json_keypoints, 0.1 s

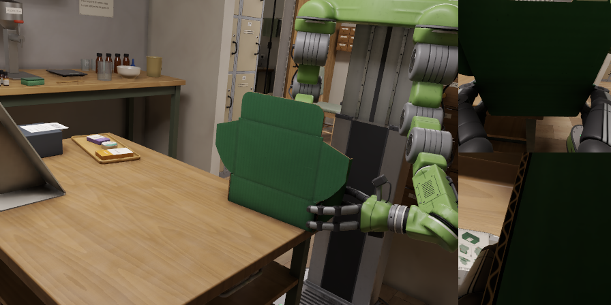R 581 -57 910, 83 -4 -55, -7 98 -17, 5, tips 19 -11 143, 18 10 142, -18 5 140, -18 -15 144. L 531 155 902, 9 -99 -15, -100 -9 0, 126, tips 17 84 139, 18 -86 138, -18 -82 140, -18 82 141. Base. Camera 1355 527 1277, -74 -61 -30, -65 75 9
{"right": {"points": [481.0, -52.8, 975.7, 582.0, -69.4, 911.9, 580.3, -45.0, 907.6], "thumb": [18.8, -10.6, 142.6], "index": [18.4, 10.3, 142.2], "middle": [-18.4, 4.9, 140.1], "ring": [-18.4, -14.9, 144.1]}, "left": {"points": [521.0, 273.2, 920.2, 458.4, 148.6, 902.5, 604.0, 161.3, 902.2], "thumb": [17.0, 83.5, 139.4], "index": [18.4, -85.5, 137.8], "middle": [-18.4, -82.5, 140.5], "ring": [-18.4, 81.6, 141.1]}, "base": [0.0, 0.0, 0.000]}

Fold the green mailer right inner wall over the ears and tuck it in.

{"right": {"points": [500.8, -63.0, 976.3, 601.6, -77.2, 912.1, 600.2, -57.6, 908.5], "thumb": [18.8, -7.6, 141.6], "index": [18.4, 2.3, 139.2], "middle": [-18.4, -1.1, 138.1], "ring": [-18.4, 1.1, 137.1]}, "left": {"points": [541.2, 263.0, 920.9, 478.2, 138.8, 902.6, 623.8, 150.8, 902.6], "thumb": [18.0, 82.5, 139.4], "index": [19.4, -83.5, 138.8], "middle": [-17.4, -63.5, 147.5], "ring": [-17.4, 62.6, 148.1]}, "base": [-0.1, 0.0, 0.000]}
